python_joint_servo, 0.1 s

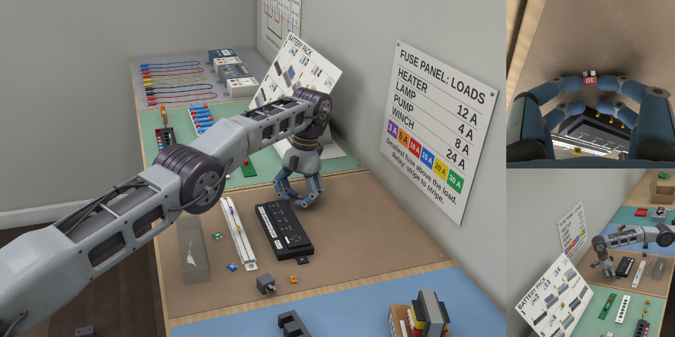R joints 28 77 16 -1 98 83, 964 -360 1, -18 7 -98, -36 -93 0, 15, tips 18 -16 130, 18 16 130, -18 15 131, -18 -15 130. Torso joints 342. Base. Camera 13 -491 681, 83 21 -52, 24 -97 -1
arm.servo_j([0.491, 1.344, 0.279, -0.026, 1.713, 1.453])
arm.gripper.move(0.015)
arm.move_thumb(0.018, -0.016, 0.130)
arm.move_index(0.018, 0.016, 0.130)
arm.move_middle(-0.018, 0.015, 0.131)
arm.move_ring(-0.018, -0.015, 0.130)
torso.move(0.342)
base.move(0.000, 0.000, 0.000)

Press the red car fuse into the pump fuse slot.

arm.servo_j([0.491, 1.352, 0.271, -0.026, 1.717, 1.451])
arm.gripper.move(0.018)
arm.move_thumb(0.018, -0.018, 0.131)
arm.move_index(0.018, 0.017, 0.131)
arm.move_middle(-0.018, 0.010, 0.131)
arm.move_ring(-0.018, -0.010, 0.130)
